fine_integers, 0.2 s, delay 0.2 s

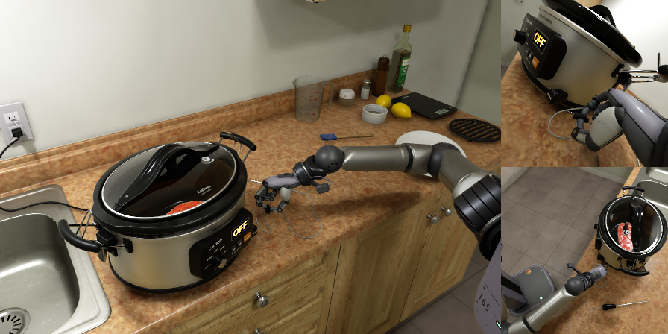R 468 -378 966, 35 26 -90, 93 -21 30, 2, tips 15 28 91, 16 47 91, 5 38 53, -9 36 47. Camera 539 401 1597, -3 -84 -54, -100 3 1
46781,-37818,96590,23190,19650,6910,203,1473,2758,9063,1592,4651,9131,498,3791,5276,-867,3608,4688

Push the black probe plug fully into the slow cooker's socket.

47115,-36640,97707,19121,21186,5646,0,1551,3236,8858,1638,4247,8921,500,3793,5267,-865,3612,4680
